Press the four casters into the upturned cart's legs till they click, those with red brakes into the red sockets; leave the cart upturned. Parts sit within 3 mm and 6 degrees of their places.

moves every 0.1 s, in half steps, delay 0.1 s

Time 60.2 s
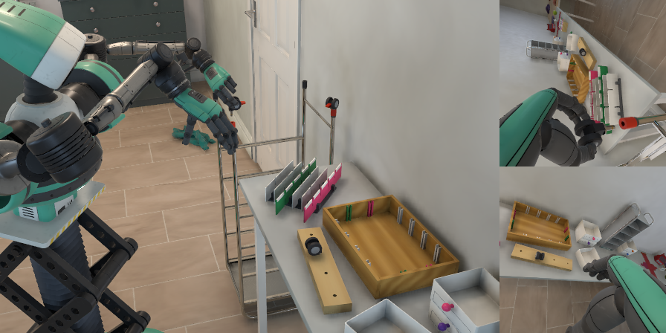C529 R474633517501600500596499474096t515488623i521606624m504606625r487607622l472604602e421598444 L480665661560579515476500597031t514478624i524433626m506433625r490457556l478459551e370618652

hold
hold
hold
L500500500
L500504500498500501500
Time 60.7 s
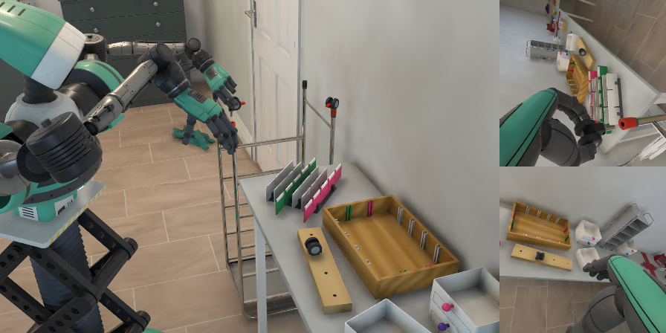C529 R474633517501600500596499474096t515488623i521606624m504606625r487607622l472604602e421598444 L480666660560579515476500597031t514478624i524433626m506433625r490457556l478459551e370617652

L502508499
L502508499
L502508499499498498500
L501508497t502485497
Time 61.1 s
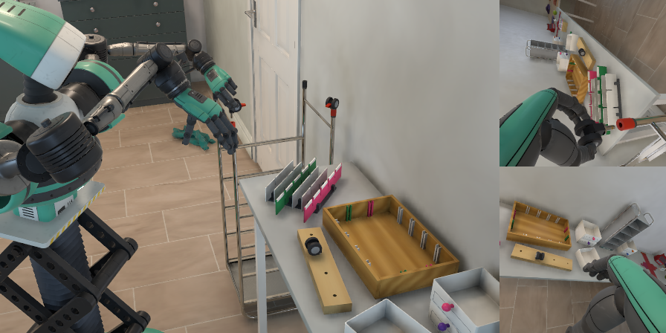C529 R474633517501600500596499474096t515488623i521606624m504606625r487607622l472604602e421598444 L480668660560579514476501597031t514478624i524433626m506433625r490457556l478459551e371618653

L501508497497500499500
L501508497
L502510499
L500510500
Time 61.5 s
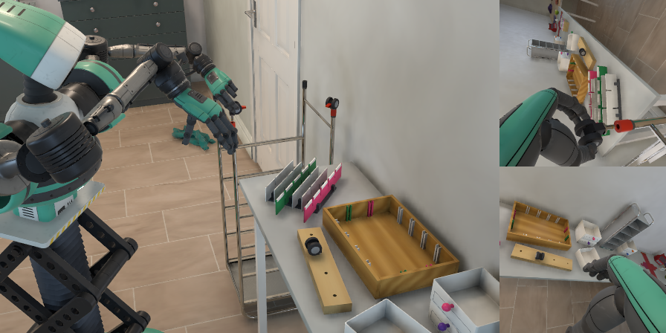C529 R474633517501600500596499474096t515488623i521606624m504606625r487607622l472604602e421598444 L481670660560579513476502597031t515478624i524433626m506433625r490457556l478459551e371619653

L500508500
L499508498
L499508498
L499508498
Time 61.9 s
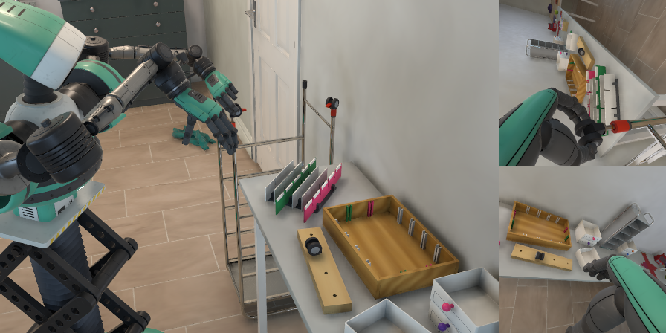C529 R474633517501600500596499474096t515488623i521606624m504606625r487607622l472604602e421598444 L481672660560579513476502597031t515478624i524433626m506433625r490457556l478459551e371620653

L500506500
L500504500
hold
hold
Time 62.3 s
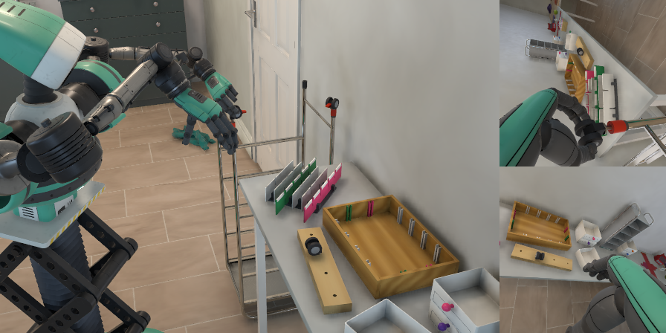C529 R474633517501600500596499474096t515488623i521606624m504606625r487607622l472604602e421598444 L481673660560579513476502597031t515478624i524433626m506433625r490457556l478459551e371620653

hold
L499506498t502474493i499513496m500513495r500500501l501500501
L499514498t504460485i498520493m499519492
L499518498t504456481i497522492m499522490e503498501
L498518501t505455480i497523491m499523489r500500499
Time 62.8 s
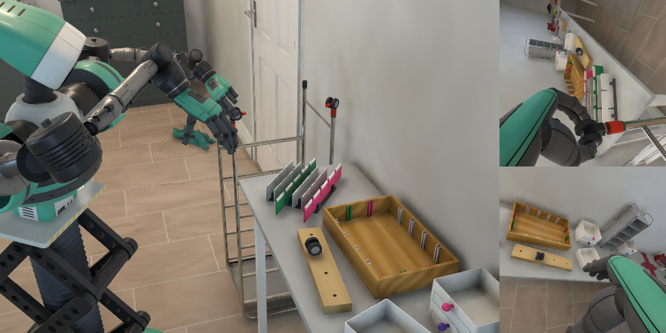C529 R474633517501600500596499474096t515488623i521606624m504606625r487607622l472604602e421598444 L481676660560579513476502597029t515477624i524434625m506433625r490457557l479459552e371620653

L496518500l500500499
L496522500
L495526503i496522492r500499499
L495530503
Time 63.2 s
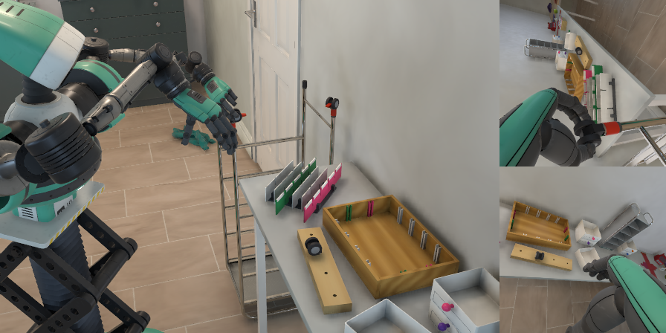C529 R473633517501600500596499474096t515488623i521606624m504606625r487607622l472604602e421598444 L480677660561578514475503597029t513477624i525434625m506434625r490457556l478459551e371621653

L495530503
hold
hold
hold
L502522503
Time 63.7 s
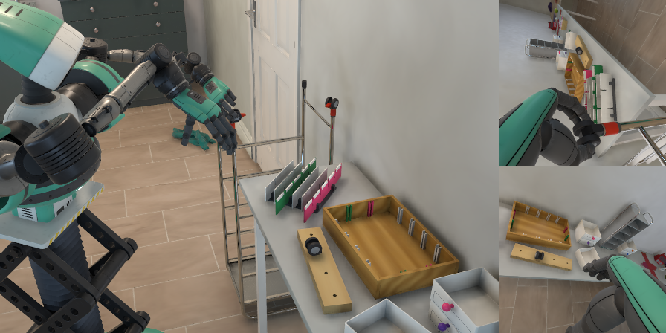C529 R473633517501600500596499474096t515488623i521606624m504606625r487607622l472604602e421598444 L480677660561578514475503597029t512477624i524434625m506433625r490457556l478459551e371621653

L504514502
L505506504
L504500502
L506498501
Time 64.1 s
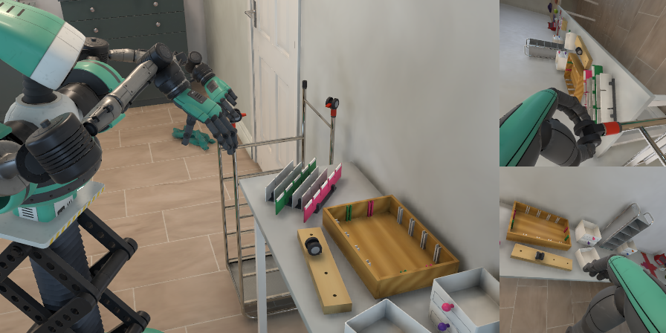C529 R474633517501600500596499474096t515488623i521606624m504606625r487607622l472604602e421598444 L480676660560579513475503597029t514477624i524434625m506433625r490457556l478459551e371620653

L506496501
hold
L503496501
L501496502
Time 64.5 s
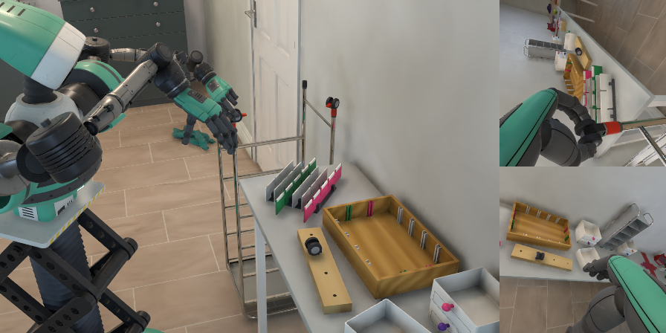C529 R474633517501600500596499474096t515488623i521606624m504606625r487607622l472604602e421598444 L481676660560579513476502597029t515477624i525434625m507433625r490457556l478459551e372620653

hold
Lt503465487i497517494m499518493
L501500502t501487497i499506498m500506498
Lt500501500i500499500m500499500
L499502503t500501500i500499500
Lt500501500i500499500m500499500
Lt500502500i500498500m500498500
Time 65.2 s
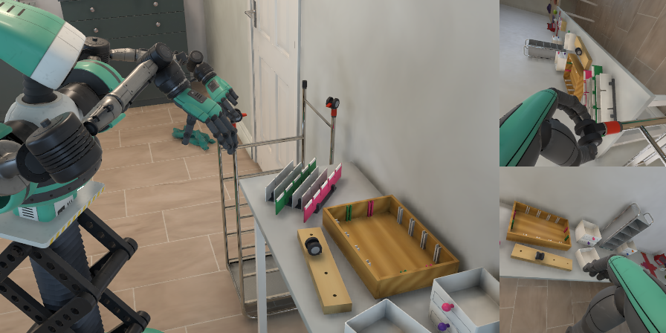C529 R474633517501600500596499474096t515488623i521606624m504606625r487607622l472604602e421598444 L481676660560579513476502597034t515480624i525431625m507431625r490457556l478459551e372620653

Lt500505500i500495500m500495500r500501501l500501501
L500500500t500508500i499488500m499488500r500501502
Lt500510500i499486500m499485500r500502506l500501504
Lt500508500i499489500m500490500r500501504
Lr500501506l501501506
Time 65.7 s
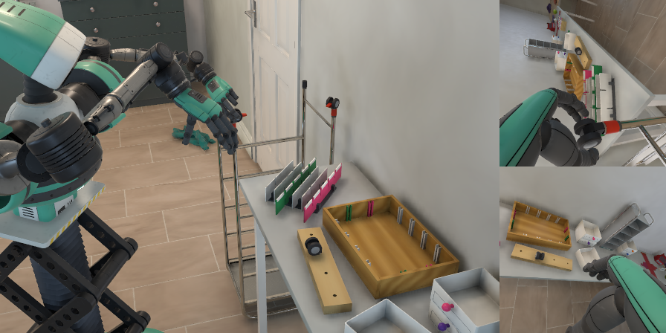C529 R474633517501600500596499474096t515488623i521606624m504606625r487607622l472604602e421598444 L481676660560579513476502597057t515489624i524418626m506417626r490459560l478460553e372620653

Lr500501505
L498498501r500501503l501501504
L494486499r500500502
L491470497t500499500
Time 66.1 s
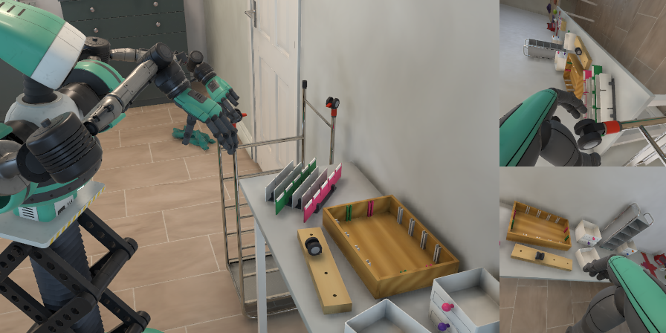C529 R474633517501600500596499474096t515488623i521606624m504606625r487607622l472604602e421598444 L481676660560579513476502597063t515492624i524414626m507415626r490460565l479461559e371620653

L488450489
L491438475
L508438447e491472494
L529446417e508468497
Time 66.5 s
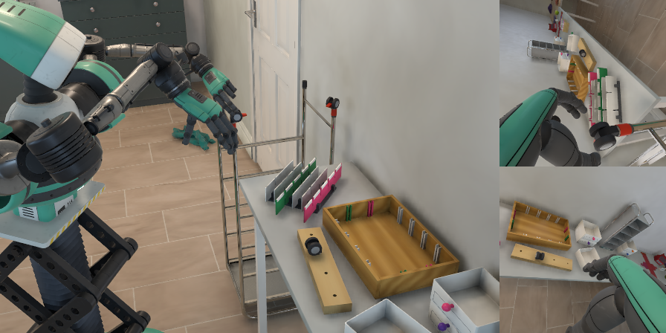C529 R474633517501600500596499474096t515488623i521606624m504606625r487607622l472604602e421598444 L479665656560579513475502597062t515492624i524414626m507415626r490460566l479461560e368616652

L542454396
L549462387
L550468386501502502500
L549472385
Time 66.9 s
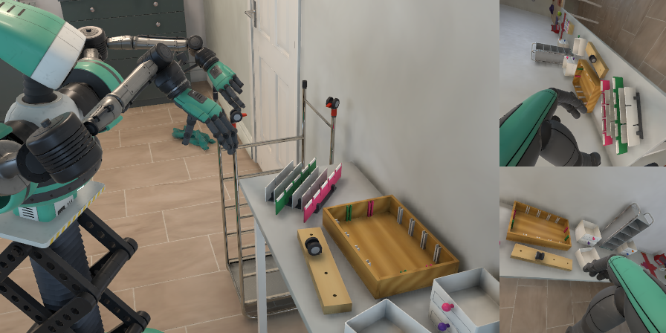C529 R474633517501600500596499474096t515488623i521606624m504606625r487607622l472604602e421598444 L488656634559580514476502597062t515492624i524414626m507415626r490460566l479461560e375610652

L551478384
L551486384e576482503
L551494384498502501500e587488501
L550502382e595506500
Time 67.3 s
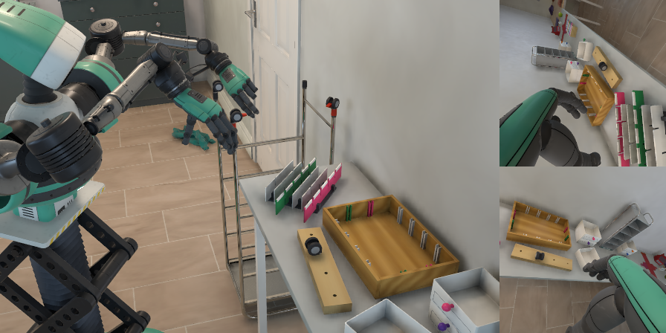C529 R474633517501600500596499474096t515488623i521606624m504606625r487607622l472604602e420598444 L499652609558580514476501597062t515492624i524414626m507415626r490460566l479461560e392606653

L551512381
L551520381500502500500
L550532386
L551540391e616660463
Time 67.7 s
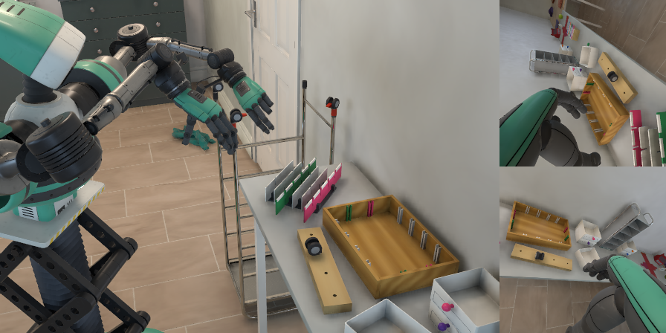C529 R474633517501600500596499473096t515488623i521606624m504606625r487607622l472604602e420598444 L509655584557581512478501598062t515492624i524414626m507415626r490460566l479461560e416623652

L549552395e606648436
L547560396e590614425
L543570401
L540576403
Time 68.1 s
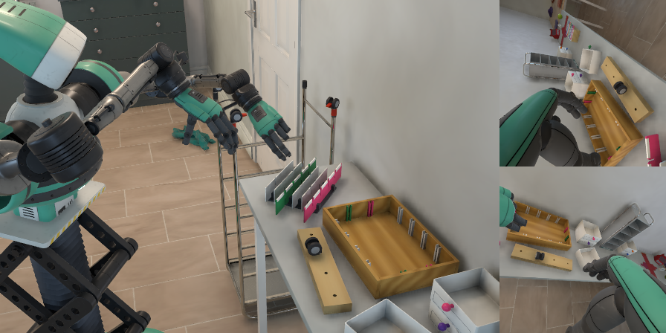C529 R474633517501600500596499474096t515488623i521606624m504606625r487607622l472604602e421598444 L520667562557582512477501597062t515492624i524414626m507415626r490460566l479461560e435649637

L539580406502502499500
L539582406
L538582408503502501500
L537584414
